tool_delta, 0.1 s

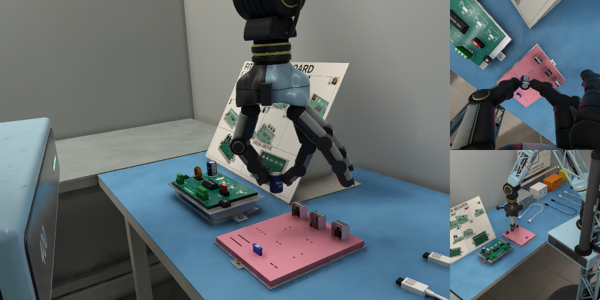R 69 208 597, 0 100 1, 96 0 -27, 18, tips 0 -22 176, 30 111 167, 0 20 178, -30 110 168. Camera 1098, -2 27 96, 100 7 0

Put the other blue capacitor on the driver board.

R509479500500500448485t500503499i500499501m500495498r500500500
